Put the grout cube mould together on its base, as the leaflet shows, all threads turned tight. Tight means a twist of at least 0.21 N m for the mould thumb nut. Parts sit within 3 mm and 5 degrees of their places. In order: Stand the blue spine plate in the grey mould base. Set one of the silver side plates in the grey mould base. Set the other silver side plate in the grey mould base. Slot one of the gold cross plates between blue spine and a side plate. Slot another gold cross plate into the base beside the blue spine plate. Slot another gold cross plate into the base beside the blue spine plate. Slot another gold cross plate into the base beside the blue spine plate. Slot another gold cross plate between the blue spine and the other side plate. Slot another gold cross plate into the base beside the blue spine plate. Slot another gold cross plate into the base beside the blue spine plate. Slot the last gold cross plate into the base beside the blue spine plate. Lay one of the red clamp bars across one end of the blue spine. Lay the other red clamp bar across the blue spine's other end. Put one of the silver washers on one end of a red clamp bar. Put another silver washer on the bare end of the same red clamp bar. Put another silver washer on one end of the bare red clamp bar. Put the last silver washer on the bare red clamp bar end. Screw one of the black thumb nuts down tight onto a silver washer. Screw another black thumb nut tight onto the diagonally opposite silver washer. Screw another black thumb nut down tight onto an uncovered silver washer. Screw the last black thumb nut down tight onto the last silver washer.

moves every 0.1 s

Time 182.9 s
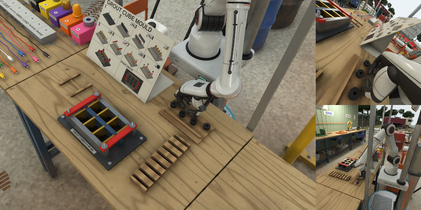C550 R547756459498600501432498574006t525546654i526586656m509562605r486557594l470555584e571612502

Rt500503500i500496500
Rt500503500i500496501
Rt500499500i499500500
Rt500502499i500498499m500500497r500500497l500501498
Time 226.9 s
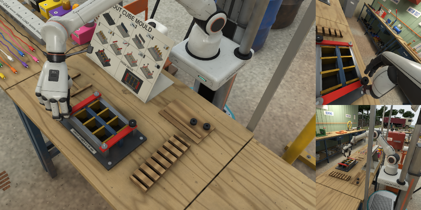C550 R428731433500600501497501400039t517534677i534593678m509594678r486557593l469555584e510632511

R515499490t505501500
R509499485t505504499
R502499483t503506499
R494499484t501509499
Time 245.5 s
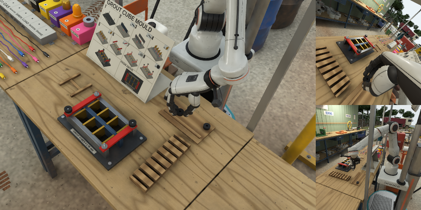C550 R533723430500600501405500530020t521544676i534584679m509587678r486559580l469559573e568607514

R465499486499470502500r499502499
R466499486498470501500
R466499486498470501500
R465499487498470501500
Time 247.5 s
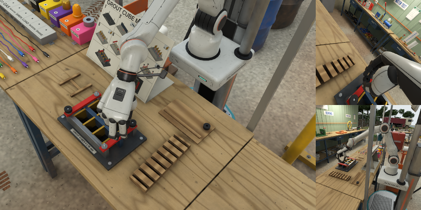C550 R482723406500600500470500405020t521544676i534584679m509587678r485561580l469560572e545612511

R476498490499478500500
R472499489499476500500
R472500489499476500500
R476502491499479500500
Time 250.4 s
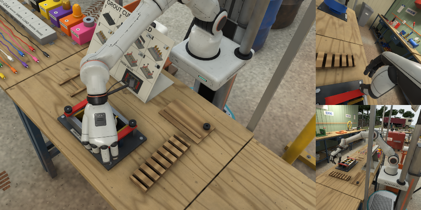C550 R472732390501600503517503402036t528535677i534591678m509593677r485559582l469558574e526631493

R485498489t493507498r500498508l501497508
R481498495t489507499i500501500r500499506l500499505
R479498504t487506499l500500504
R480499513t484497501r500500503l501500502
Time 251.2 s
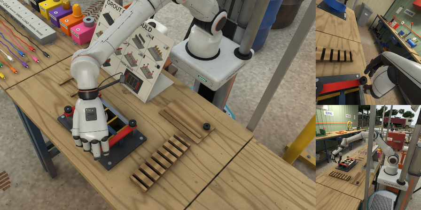C550 R465731395500600501517501402037t514536677i534593678m509594677r486557593l469556583e522632495

R517499504t507501500l501499501
R518499497t506504500l501499501
R514499489t506506500
R510499484t505509499
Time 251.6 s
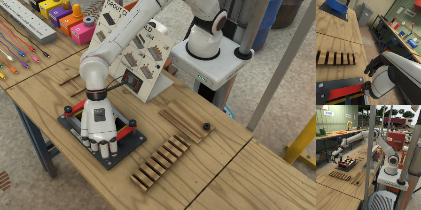C550 R472731393500600502517502402042t522530678i534593678m509594677r486557593l470555585e526629495

R501499482t503512499
R493499483t499514498
R485499489t496510498
R481499496t492506498
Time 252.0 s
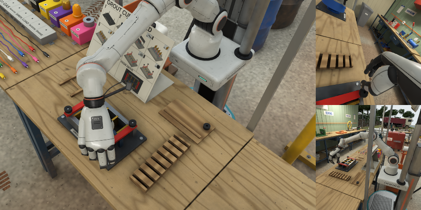C550 R469731387501600502517502402025t527548675i534593678m509594677r486557593l470555585e524634491

R481499506t491499500
R484499513t492494501
R491500518t494490502
R499501520t497487502
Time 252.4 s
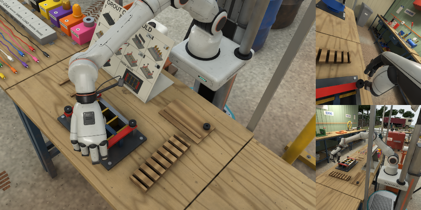C550 R464731391500600501518501402024t516548674i534593678m509594677r486557593l470555585e521635492

R508501518t501487503
R514500513t504489502
R518499505t507494502
R518499497t507498501
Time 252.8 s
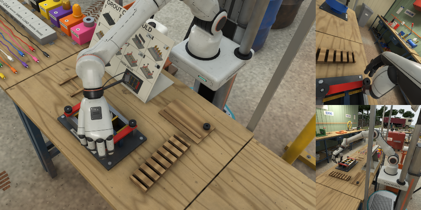C550 R469732396500600501518501402040t519532678i534593678m509594677r486557593l470555585e525630496

R513499489t505502500
R509500485t504505499
R502500483t502509499
R493499484t499511498
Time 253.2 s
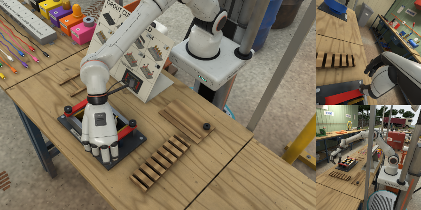C550 R472732390501600502517502402039t528533678i534593678m509594677r486557593l470555585e526631493

R485498488t495512498
R481499495t492510498
R479499504t489507499
R482499513t488499500
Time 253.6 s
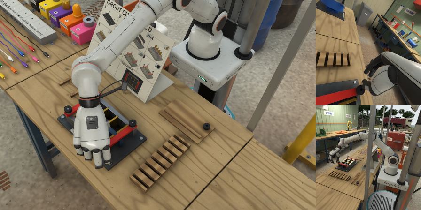C550 R466731387500600502517502402021t525551674i534593678m509594677r486557593l470555585e522636490

R489501520t490493501
R498501522t493488502
R508501519t498486503
R514500513t502488503
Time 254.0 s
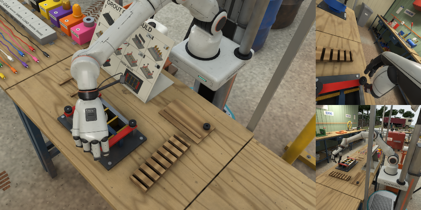C550 R465732395500600501518501402033t513539676i534593678m509594677r486557593l470555585e522632495

R518500505t505492502
R518499497t507497501
R514499490t506501500
R509499485t506505500
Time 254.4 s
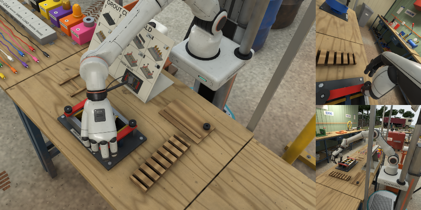C550 R472732393500600502518502402044t521529678i534593678m509594677r486557593l470555585e526629495

R501499482t504509499
R493499483t501512498
R486499489t496514498
R481499496t492512498
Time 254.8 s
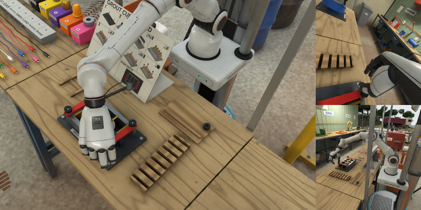C550 R470732387501600502517502401032t533540676i534593678m509594677r486557593l470555585e524634491

R478499504t490509498
R481499513t487500500
R490501519t490493501
R498501521t492488503
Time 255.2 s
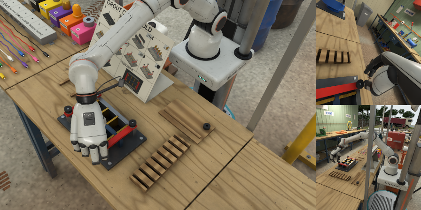C550 R464732391500600501517501402022t517551674i534593678m509594677r486557593l470555585e521635492

R507501519t497486503
R514500514t502487503
R518500505t506491502
R519499497t508496501
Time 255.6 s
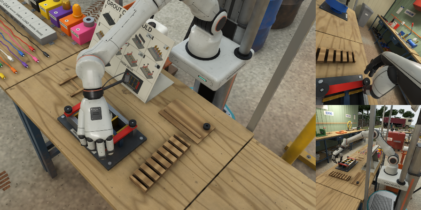C550 R469732396500600501518501402040t516532677i534593678m509594677r486557593l470555585e524630496

R515499489t507501500
R510499483t506505499
R501499481t504509499
R492499482t500512498
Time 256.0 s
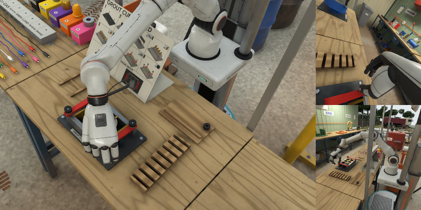C550 R473732389501600502517502402040t528532678i534593678m509594677r486557593l470555585e526631493

R484499488t496512498
R478499496t492509499
R478499506t491502500
R482500514t492497501
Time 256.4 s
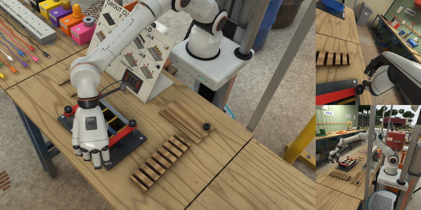C550 R465732387500600502518502402025t522548675i534593678m509594677r486557593l470555585e522637490

R490500520t494493501
R499500523t497491501
R508500523t500492501
R513500521t502494501
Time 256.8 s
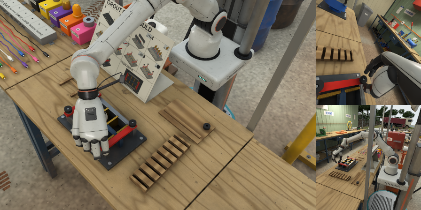C550 R465732396500600501518501402033t517539676i534593678m509594677r486557593l470555585e522632495

R510500513t503497501
Rt503500501
Rt503502500
hold
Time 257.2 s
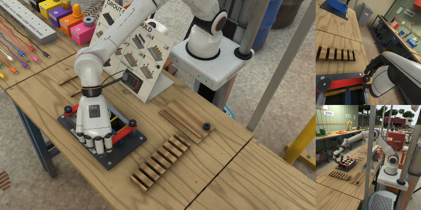C550 R467733398500600501518501402034t521539677i534593678m509594677r486557593l470555585e524629497

Rt501505500i500496500m500498501
Rt500505500i500494500m500496501
Rt500505500i500494500m500495500
Rt500505500i500494500m500494500
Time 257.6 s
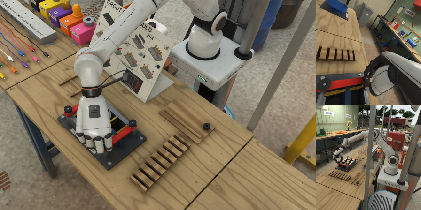C550 R467733398500600502518501402024t521544677i534588679m509589678r486557593l470555585e524630497

Rt500505500i500499500m500494500
Rt500500499m500498500
Rt501511496i498492497m500496497r500500499l500500499
Rt502520493i498487496m500492495r500500496l501500496
R500499502500501500500t502521494i498487496m500491496
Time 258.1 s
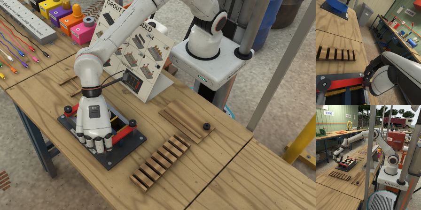C550 R467733398500600502518502402019t521546676i534586678m509587677r486557592l470556583e524630497

R500498501500508500500r500500496l501501496
R500498501500516500500t502521493m500491496r500500496l501501496
R500498501500519500500t503523493i497487496m499490496r500501496
R500498501500519500500t504525491i497486495m499489495r500501496l500501497
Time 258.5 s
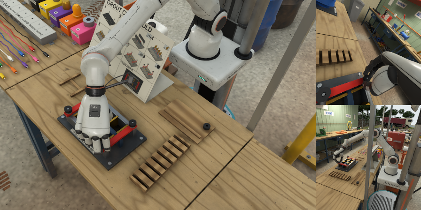C550 R467733398502600502498502400018t520547676i535586678m509586677r486557586l470557578e527626498

R500498501500519501500t505528491i496484495m499487495r500501496l500501497
R500498501500519501500t505528490m500488495r500501496l500501497
R500498501500519501500r500501496l500501497
R500498501500519501500i497484494r499501497
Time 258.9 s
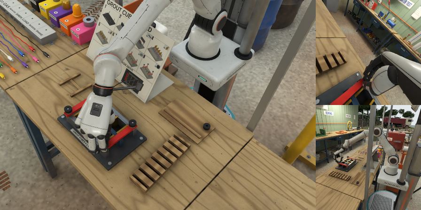C550 R467733398502600501469502405018t520547676i534586679m508586677r486559582l470558574e532622500

R500499501501519501500
R500499501501519500500r499502499l500501499
R500498501500518500500
R500498502500517501500
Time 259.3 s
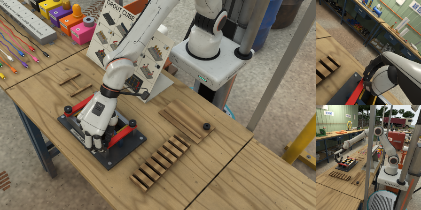C550 R467733398503600501444502417017t519547676i535585678m509586677r485560580l469559572e537620500

R500499502501517501500t506525492i497487496m500490496r500501499
R500499501501518500500i496486495r500501499
R499498501501519500500t506519494i497489496m500492496
R499499502500519500500
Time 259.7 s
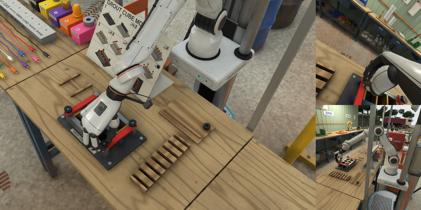C550 R467733398503600500424502435018t519547676i535585678m509586677r486561579l469560572e540619499

R499499502500520501500t507521493i497488496m499491496
R499498502501520501500t508525492i497487496m499490496
R499498502501520500500t509527491i496486495m499488495
R499498502501520500500t510529490i496485495m499487495
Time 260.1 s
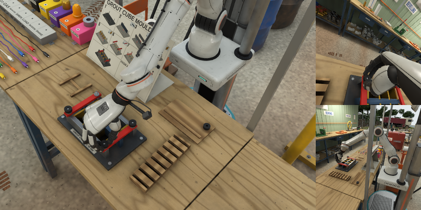C550 R467733398503600499409502459018t518547676i535585678m509586677r486561579l469560572e541621496

R499498502501520500500
R499498502501520500500m500488495
R499499503501520500500
R500499503500521500500
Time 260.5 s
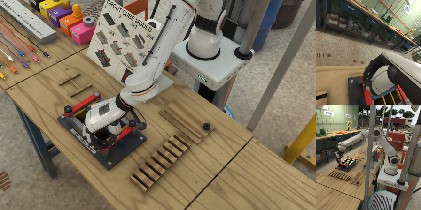C550 R467733398502600499401502487017t518547676i535584678m509586677r486561579l469560572e542624491

R500498503500518500500
R500498503501513500500t513529490i496485494
R499499503501509499500
R500499502500500500500
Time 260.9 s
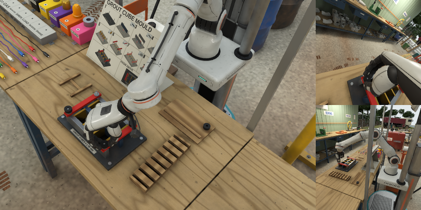C550 R467733398502600498400502507017t516547676i535584678m509587677r486561579l469560572e542627487

hold
Rt515529490
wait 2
R500499502t514527491i497486495m499488495
Rt507512497i498494498m500495498
Rt500499500i500501500m501500500
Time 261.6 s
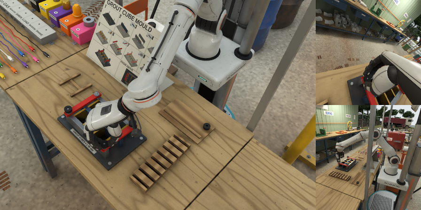C550 R467733398501600498400501504018t517546676i535584678m509587677r486561579l469560572e542626488

R500497502t500499500m500501500
R501489502t501499500i500502500m500501500
R505480503500500500500t501499500i499501500m500502500
R519475507500497500500t500497500i499503500m500504500
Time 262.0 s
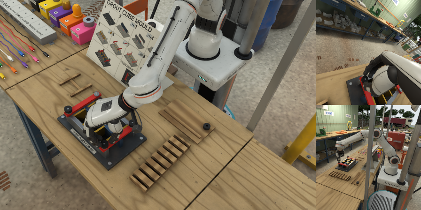C550 R469727398501600498400501503023t517544676i535587678m509589678r486561579l469560572e543624489

R535477513500495500500t502492500i499510500m500509500r500498506l501498505
R549485517500493500500t503493500m500506500r500498505l500498504
R557495520501492500500t503495500r500497510l501497508
R561500521501491500500t502498500i500501500l500499505
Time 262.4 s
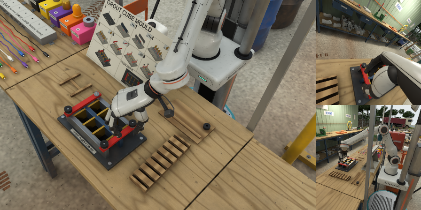C550 R490722407500600498400500492039t520537676i534597678m509596678r486557588l469556579e554614501

R561499521501491500500r500500505l500501504
R561499521501492499500r500500503l501500502
R561500521501492499500t501500501r500500503l501500502
R561500522501491499500
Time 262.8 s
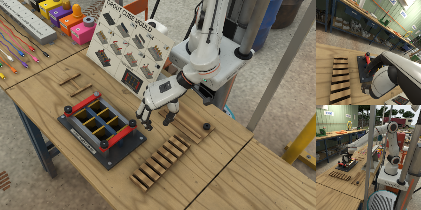C550 R517722416499600498402499480039t521536677i534596678m509596678r486557593l469557583e564607515

R562500522501491498500l500499502
R561500521501491498500r500500501
R562500521501491499500l501499501
R561500522502491499500
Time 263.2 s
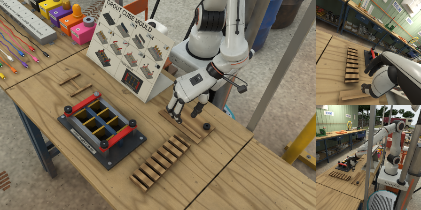C550 R543722426498600498406497467039t521536677i534596678m509596678r486557594l470555584e569604530

R560502521502491498500
R557510519501492498500
R550522517501493498500
R529537510
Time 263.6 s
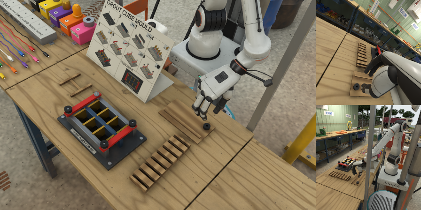C550 R565728435498600498410497457039t521536677i534596678m509596678r486557594l470555584e571603535

R510545504501498498500
R501539501m500501500
R500525501
R499512501
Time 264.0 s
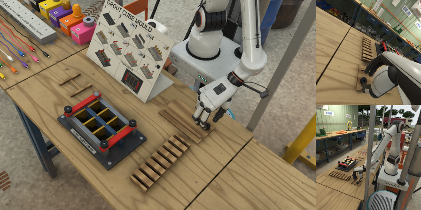C550 R567742435499600499410499456039t521536677i534596678m509597678r486557594l470555584e574605525

hold
hold
hold
R500506501
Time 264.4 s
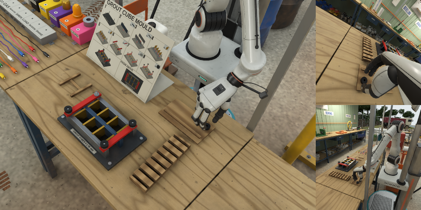C550 R567743435499600499410499456039t521536677i534596678m509597678r486557594l470555584e574605524

R499512501
R499514501501500500500
R499512501
R500507501
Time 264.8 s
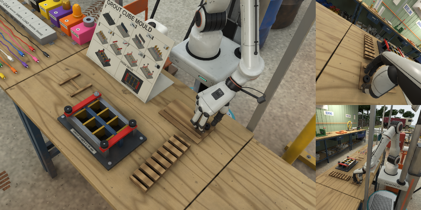C550 R567749435499600501410500456039t521536677i534596678m509597678r486557594l470555584e576606519

hold
hold
R499499501
Rt500504500i500496500m500498500
Rt500506500i500494500m500495500
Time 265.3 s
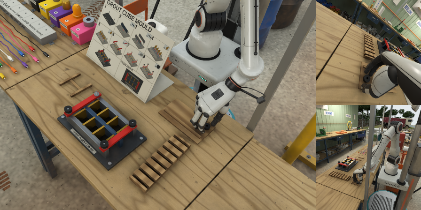C550 R566749436499600500410500456038t521537677i534595678m509597678r486557594l470555584e576606519

Rt500506500i500494500
Rt500506500i500494500m500495500
Rt500505500i500494500m500495500
Rt500505500i500494500m500495500
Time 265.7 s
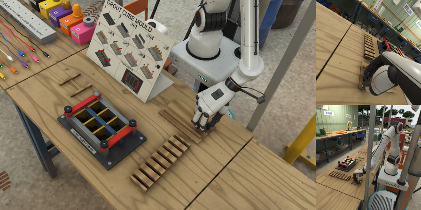C550 R566749436499600500410500456024t521544677i534588679m509590678r486557594l470555584e576606519

Rt500500499i499499499m500495500
Rt501504499i499497499m500499500
Rt501508498i499495499m500499499r500500499l500500499
Rt501512497i499493498m500498498r500500496l500500497
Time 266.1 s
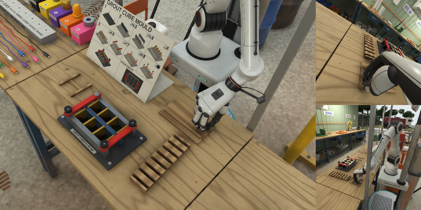C550 R566749436499600500410500456023t521544677i534587678m509588678r486557594l470555584e576606519

R499498501t501510498l501501496
R496492501i499494498r500500496l501501496
R489485503499501500500r500500496l501501496
R471484508500503500500t501510498r500500496
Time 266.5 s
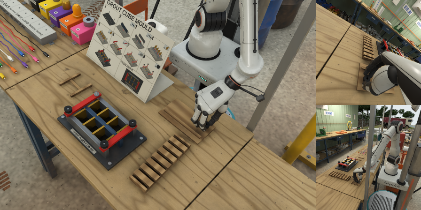C550 R564746436499600500410499456021t521545677i534587678m509588677r486557588l470557579e574605522

R452486513500504500500t501511497r500501496l500501497
R441487516500506500500t501512497i499493498m500497499r500501496l500501497
R438487517500506501500m500496499r500501496l500501497
R436487517500506501500t502512497r500501496l500501497
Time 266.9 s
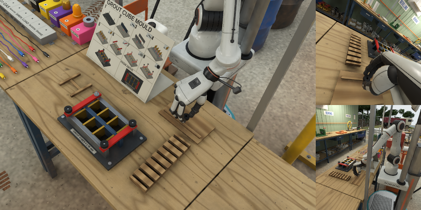C550 R541741441501600500407501463021t520545677i534587678m509588678r486558583l470558575e569604531

R435487517499507502500
R436486517499507502500r499502498l500501498
R435486518500507502500
R436486517500507502500
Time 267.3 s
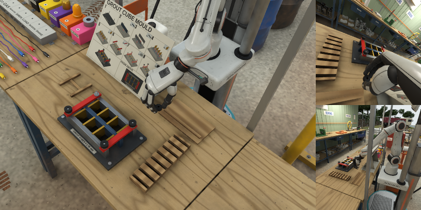C550 R512735447501600500404501472021t521545677i534587678m509588678r486560580l469559572e568603536

R435486517500507502500r500502499
R436486517500507502500
R436487517500507502500
R436487517501507502500
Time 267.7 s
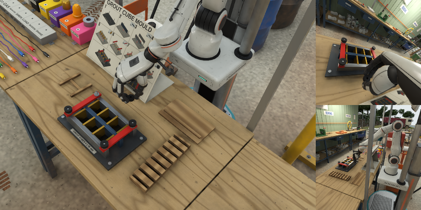C550 R484730453502600499402501482021t521545677i534587678m509588678r486561580l469559572e563604532

R436486517501507502500
R440487516500506502500
R447489514500505502500
R463497510500504502500
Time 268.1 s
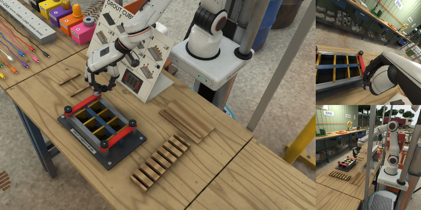C550 R458725459502600500400502491021t521545677i534587678m509588678r486561580l469559572e554605527

R481505505
R493505502
hold
hold
